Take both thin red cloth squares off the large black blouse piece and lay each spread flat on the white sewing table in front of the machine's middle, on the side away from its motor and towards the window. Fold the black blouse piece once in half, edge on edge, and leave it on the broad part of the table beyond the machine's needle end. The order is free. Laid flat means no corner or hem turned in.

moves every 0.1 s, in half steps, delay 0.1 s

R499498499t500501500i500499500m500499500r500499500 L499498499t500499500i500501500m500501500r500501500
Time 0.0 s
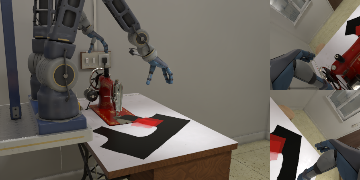C514 R530562529500600500590500543081t513490603i518589604m503590605r489590602e456457490 L452538626500600500410500457080t513510603i518411604m503411605r489410602e410455547

R497502500500498500500t500512501i500488501m500488500r500488500 Lt500489501i500512501m500512500r500512500
R494510503500492500500t500511501i500486501 Li500514501
R493520507500486500500t500514500i500487500m500488500r500489500 Lt500486500i500513500m500512500r500511500
R492526512500482500500t500512500i500489500m500488500r500489500 Lt500488500i500511500m500512500r500512500
R489530515500478500500t500513500i500488500m500488500r500488500 Lt500487500i500512500m500512500r500512500
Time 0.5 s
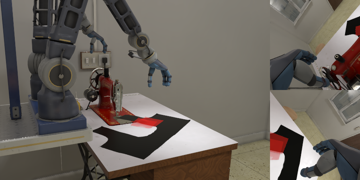C514 R530565531500600500587500550059t513504604i518574605m503576605r490577602e460458488 L453538626500600500410500457059t513497604i518426605m503424605r489423602e410455547

R487540518501472499500t500513500i500488500m500488500r500488500 Lt500486500i500512500m500512500r500512500
R484548523501466499500t500503500i500499500m500498500r500493500 Lt500496500i500501500m500501500r500506500
R481552526501464501500t501513498i500494499m500497499r500494500 Lt501486498i500506499m500503499r500506500
R477554528501462501500t500503500i500497500m500495500r500496500 Lt500497500i500503500m500505500r500505500
R467562532501462499500t500503500m500495500 Lm500505500
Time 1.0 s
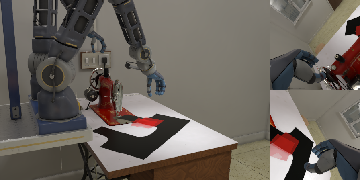C514 R526577537500600500569500573032t513519604i518562605m503565605r490563602e476463482 L453538626500600500410500457031t513480604i518438605m503435605r490437602e410455547

R459572538501464499500t500498500i500500501m500498500 Li500499500m500502500
R453574541500466500500t501513497i500493498m500498499 Lt501488497i500508498m500502499
R456570538500468500500t500499500i500499500m500499500 Lt500501500i500501500m500502500
R466552528500476500500i500501500 Lt500502500
R478530518500486500500
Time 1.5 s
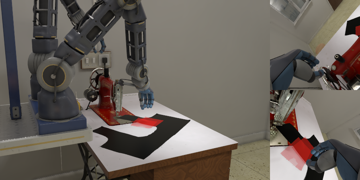C514 R516596547500600500542500591023t513524603i518557605m503560605r490561602e495476487 L453538626500600500410500457022t513477604i518443605m503440605r490440602e410455547

R488512508500494500500t500497501
R496504502 Li500499500
hold
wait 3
R499496499 L497498497
hold
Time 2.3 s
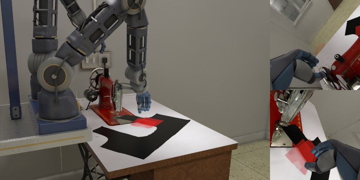C514 R514599549500600500538500592029t513519605i518560605m503560605r490561602e498479489 L452538626500600500410500457027t513480604i518440605m504441605r490440602e410455547

R497496497
hold
R499498499
hold
R499504501
R500516503501500499500
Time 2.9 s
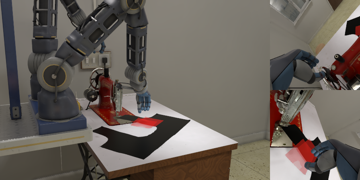C514 R513599548500600500539500592029t513519605i518560605m503560605r490561602e498479489 L452538626500600500410500457027t513480604i518440605m504441605r490440602e410455547

R500532506504500498500
R500550508504500498500
R500554508504500498500
R500544506
R499532501501500499500
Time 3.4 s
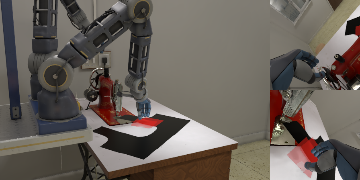C514 R514609550501600503538497592029t513519605i518560605m503560605r490561602e505488493 L452538626500600500410500457027t513480604i518440605m504441605r490440602e410455547

R499526501
R500524500
R499522499
R499516499
Rt500501500
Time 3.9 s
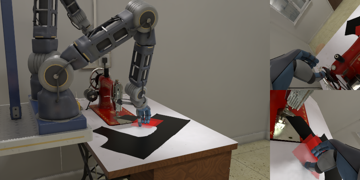C514 R514616551502600503538496592029t513518605i518560605m503560605r490561602e510495496 L452538626500600500410500457027t513480604i518440605m504441605r490440602e410455547

L499498499
R497508497503500500500
hold
hold
Rt499501500
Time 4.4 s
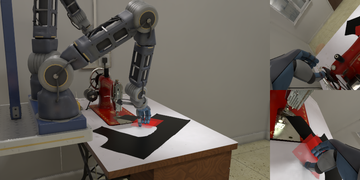C514 R514617551501600503538496592029t513519604i518560605m503560605r490561602e510495496 L452538625500600500410500457027t513480604i518440605m504441605r490440602e410455547

Rt499499500i500493501m500492501r500491500
Rt500507501i501493501r499491500
Rt501513500i501493500m500491500r500491500
Rt501513500i500491498m500490498r500490498
Ri499490498m500491498r501492498
R499510501
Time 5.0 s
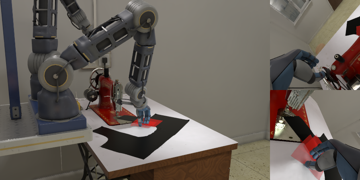C514 R514616551501600503538496592015t513523605i518551606m503550606r489549602e510495496 L452538625500600500410500457027t513480604i518440605m504441605r490440602e410455547

hold
hold
hold
hold
hold
R499498499
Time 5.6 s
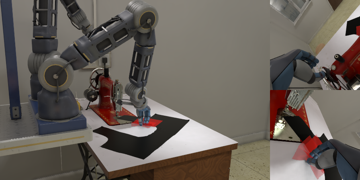C514 R514617551502600504538496592000t513531604i517543604m503544604r490544601e510495496 L452538625500600500410500457027t513480604i518440605m504441605r490440602e410455547

R499484499
R497460500t500502500
R500440500
R509430505
R518428513t500501500
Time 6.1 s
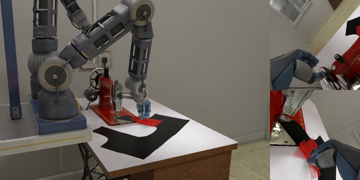C514 R515608551502600504538496592000t513532605i517544604m503544604r490544601e506489494 L452538625500600500410500457027t513480604i518440605m504441605r490440602e410455547

R525430520
R528438523
R522454518
R513472509
R504486504
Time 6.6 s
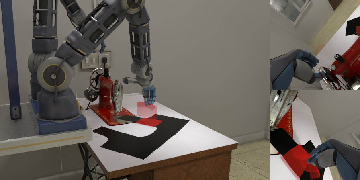C514 R521592556502600504538496592000t513532605i517544604m503544604r490544601e497479488 L452538625500600500410500457027t513480604i518440605m504441605r490440602e410455547

hold
hold
hold
hold
hold
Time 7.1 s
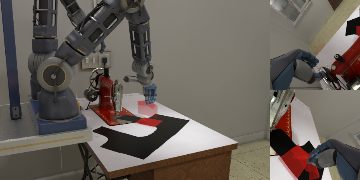C514 R521591557502600504538496592000t513532605i517544604m503544604r490544601e497478488 L452538625500600500410500457027t513480604i518440605m504441605r490440602e410455547

hold
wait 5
R503500511500496500500
R508498524500490500500
R516496545499482499500
R522496564497476500500
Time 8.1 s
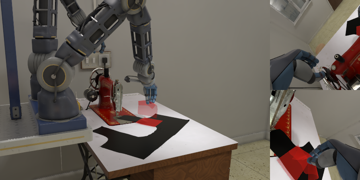C514 R522591559501600504535496594000t513532605i517544604m503544604r490544601e498479488 L452538625500600500410500457027t513480604i518440605m504441605r490440602e410455547

R527496580499470501500
R530496588500466500500
R525496594499466499500
R515498598499466499500
R504498602500466500500
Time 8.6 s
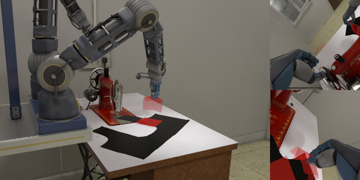C514 R529591581500600502508498600000t513532605i517544604m503544604r490544601e510495493 L452538625500600500410500457027t513480604i518440605m504441605r490440602e410455547

R494500601500468500500
R480500598500472500500
R470502597500474500500
R464504598501476499500
R460504596501476499500
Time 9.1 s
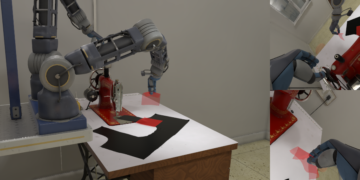C514 R527591608499600501479499598000t513532605i517544604m503544604r490544601e515514510 L452538625500600500410500457027t513480604i518440605m504441605r490440602e410455547

R460502596501476499500
R463502593500478500500
R468504579500480500500
R474506563501482499500
R485512543501484499500
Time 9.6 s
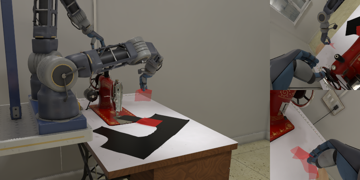C514 R517593633499600501459499591000t513532605i517544604m503544604r490544601e504531535 L452538626500600500410500457027t513480604i518440605m504441605r490440602e410455547

R502532504
R520548470
R531546449
R529542445
R532536442
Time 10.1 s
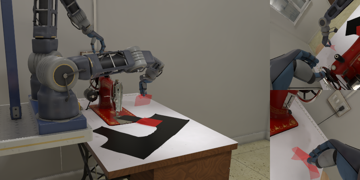C514 R518603633499600501452499588000t513532605i517544604m503544604r490544601e503539537 L452538626500600500410500457027t513480604i518440605m504441605r490440602e410455547

R529532442
R524526454
R516524468
R506526484
R500526497
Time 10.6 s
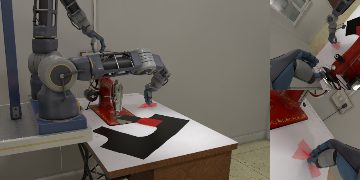C514 R525611620499600501452499588000t513532605i517544604m503544604r490544601e512540526 L452538626500600500410500457027t513480604i518440605m504441605r490440602e410455547

R497522503
R497518503
R496510502
Rt500502500
Rt501504500
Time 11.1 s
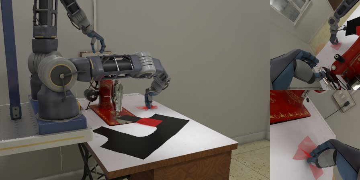C514 R526617620499600501453499588000t513532605i517544604m503544604r490544601e512544527 L452538625500600500410500457027t513480604i518440605m504441605r490440602e410455547

Rt501506499
Rt501507499
Rt501508499
Rt501508498
Rt501508498
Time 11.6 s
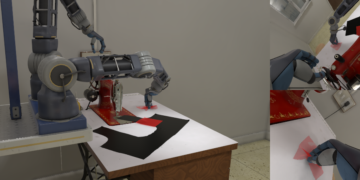C514 R526616620500600501452499588000t514535605i518546605m503544604r490544601e512544527 L452538625500600500410500457027t513480604i518440605m504441605r490440602e410455547

Rt501509498
Rt500498499i500505500m500507501r500507502
Rt499479498i500518500m500521501r500517502
Rt499467496i500528498m500525500r500521501
Rt500467495i500520499m500516500
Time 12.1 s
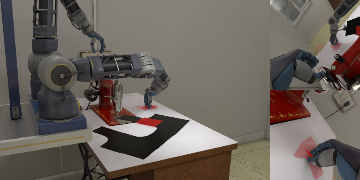C514 R525617620499600501452499588014t513530604i518556605m503557605r490555603e512544527 L452538626500600500410500457027t513480604i518440605m504441605r490440602e410455547

Rt500476496i500512499m500509500r500510500
Rt500490499i500500501r500506500
R499498499t500502503i500498501m500505501
R499486499t499506504m500505501
R500468497t500506503i500497500m500504501 L500498497
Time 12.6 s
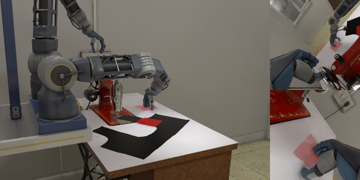C514 R525617620499600501452498588054t513504603i518571605m503570605r490570602e512544527 L452538626500600500410500457027t513480604i518440605m504441605r490440602e410455547

R504442490i500499500m500501500 L511500494500498500500
R509428478500502500500t500502500m500499500 L525502488
R524434454500514500500m500498500 L550504478500494500500
R538448429500524500500 L573508472500492500500
R548458413499528501500e531440411 L586510466501490499500
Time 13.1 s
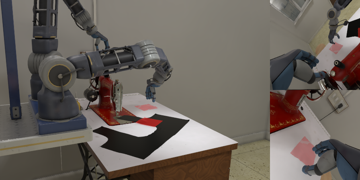C514 R529602613500600501459499591049t513509605i518570605m503571605r490570602e515532520 L461539622500600500411500454027t513480604i518440605m503441605r490440602e411455546

R549462409499528501500 L592510462501490499500
R547468405499526499500 L596510461500490500500
R544474402499522499500 L598510462500488500500
R540480401500522500500 L598512462500488500500
R538486397500524500500 L596512461501488499500
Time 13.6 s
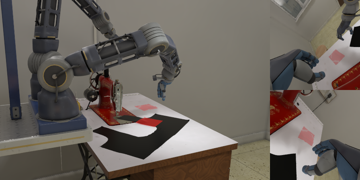C514 R542594588500600500481500598049t513509604i518570605m503570605r490570602e520516497 L486542613499600500416499445027t513480604i518440605m503441605r490440602e415455548

R534492395499522501500 L595514460500488497500
R531496395499520501500 L592518457499488499500
R531496398500518500500 L580528452500486500500
R530496400500518500500 L569538446501486499500
R526498410500516500500 L550544446503486497500
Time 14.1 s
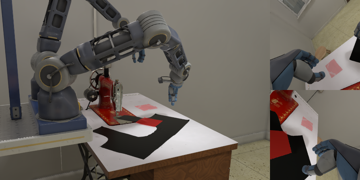C514 R552592560500600501501499600049t513509604i518570605m503570605r490570602e519507475 L511549601500600500423500436027t513480604i518440605m503441605r490440602e429458550

R524498421500514500500 L531546449503486497500
R521498427500512500500 L522548450503486497500
R521496427500512500500 L514552450503488497500
R521496427500512500500 L507554449504488496500
R524496421499514499500 L502558445504486496500
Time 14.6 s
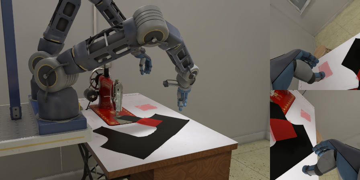C514 R558592539500600501514499599049t513509604i518570605m503570605r490570602e516504458 L518562588502600503431503428027t513480604i518440605m503441605r490440602e445462538

R528498408499516499500 L502566436504486496500
R530498397500518500500 L502574433504484496500
R531498395500518500500 L502576431506482497500
R531496395500518500500 L502578431506482497500
R531496395500518500500 L502580431504484496500
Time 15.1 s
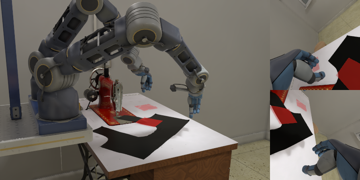C514 R566592513500600500529499596049t513509604i518570605m503570605r490570602e510503442 L519582571504600507443508419027t513480604i518440605m503441605r490440602e461478506

R531496395499520501500 L500578435503486497500
R531498395499520501500e477514449 L501570446503486497500
R530498397500518500500 L500566462503490497500
R529498404500516500500 L499568480
R525496420499514499500 L500560494
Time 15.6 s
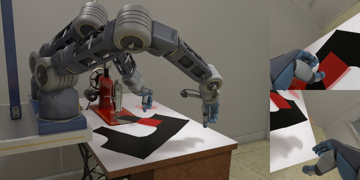C514 R575592485500600500546500589049t513509604i518570605m503570605r490570602e503506428 L520602557506599511453513413027t513480604i518440605m503441605r490440602e467501484

R516496444499510499500 L499544499
R507496466500506500500 L499528501
hold
R500498497
L497498500
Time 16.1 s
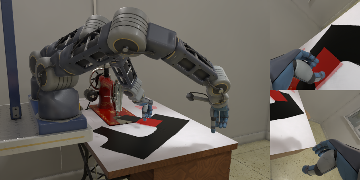C514 R579592474500600500551500586049t513509604i518570605m503570605r490570602e500508423 L520611557506599511453512413027t513480604i518440605m503441605r490440602e471511482

L497498500
hold
hold
R497496503
hold
L499498501
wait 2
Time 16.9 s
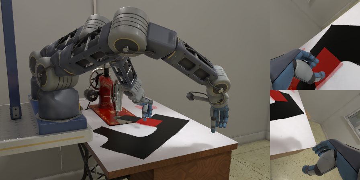C514 R579591474500600500551500586049t513509604i518570605m503570605r490570602e501508423 L520611557506599511453512413027t513480604i518440605m503441605r490440602e471511482

hold
L497498500
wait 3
Le503490511
hold
hold
R496496502 L499504499500502500500e505498507
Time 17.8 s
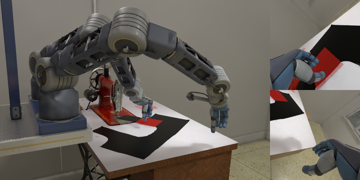C514 R579591474500600500551500586049t513509604i518570605m503570605r490570602e500508423 L520611557506599511453512413027t513480604i518440605m503441605r490440602e471510483

L500512494500504500500e506504503
L500516494e509510502
L499516499500502500500e507514498
L497516500e507514501
L497514500
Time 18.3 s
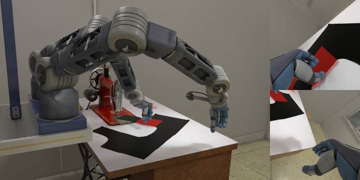C514 R578591474500600500551500586049t513509604i518570605m503570605r490570602e500508423 L520615556506599511451512414027t513480604i518440605m503441605r490440602e473511483

hold
L499500499
L494500492t500501501
L488500483
L484500477
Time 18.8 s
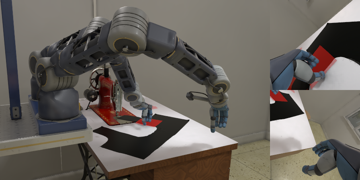C514 R578591474500600500551500586049t513509604i518570605m503570605r490570602e500508423 L520616554506599511451512414026t513479604i518440605m503441605r490440602e473513483

L482500472t500503501
L482502472499500501500t500504501
L482502475496500502500
L485502478490500505500t500505501
L487504482488500508500t499506501
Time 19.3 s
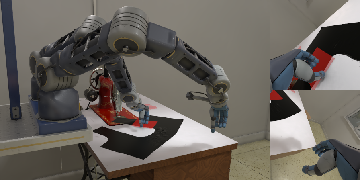C514 R578591474500600500551500586049t513509604i518570605m503570605r490570602e500508423 L516616548505600508450510414025t513478604i518440605m503441605r490440602e468512478

L490504488488500508500
L493502490492500506500t499506500
hold
hold
L497502500t500503500
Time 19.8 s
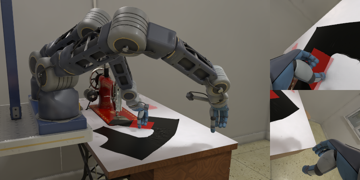C514 R578591474500600500551500586049t513509604i518570605m503570605r490570602e500508423 L514616545500600501450501413029t512483605i518440605m504441605r490440602e469505484

Lm500499500
Lt501502500
Lt501501500
Lt501500500r500503500e506494511
Lt501494500i500503500m500501500r500505500
Lt501488498i500506499m500503499
Lt501486497i500507498m500504499r500503500e506492517
Lt501491498i500505499r500503500
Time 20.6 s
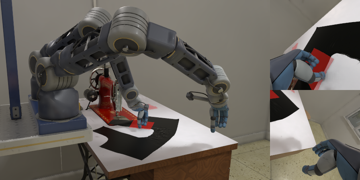C514 R578591474500600500551500586049t513509604i518570605m503570605r490570602e500508423 L514616545500600501450501413024t513479604i518443605m504442605r490444602e470504485

Lt500498500i500502500m500502500r500503500e509486522
Lt500503501i500499501
Lt499504501i500499501m500501501r500502500e514478538
Lr500502500e518472555
Lt500503501r500502500e519470564
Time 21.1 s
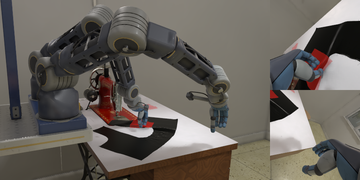C514 R578591474500600500551500586049t513509604i518570605m503570605r490570602e500508423 L514617545500600501450501413014t513473603i518447604m504445604r490448602e472500492

R496498507500498500500 L497494500r500502500e510476548
R494500519500494500500 L496486499t500502501e498482520
R487502540500488500500 L497480497504498496500e487490491
R480504563500480500500 L494480495512498492500t500506500i500494500m500495500r500490500
R473506582500474500500 L493484496515496492500t500505500
